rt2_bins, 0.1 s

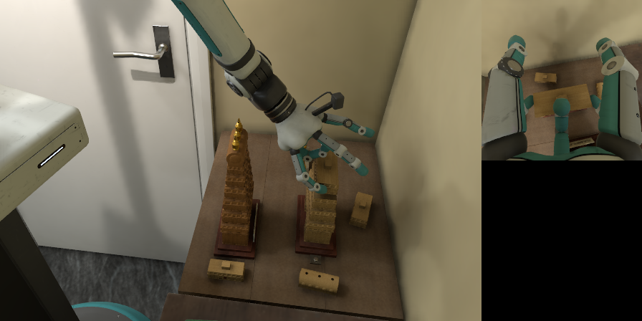R 544 453 202, 70 10 -70, -50 -63 -59, 100, tips 0 -93 146, 85 -28 146, 35 49 147, 12 -17 93, -57 -17 147. Base. Camera 623 -163 753, -31 67 -67, 91 42 0

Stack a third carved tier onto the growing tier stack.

0 128 128 126 128 128 128 117 128 128 128 128 128 128 128 128 128 128 128 128 128 128 128 128 128 128
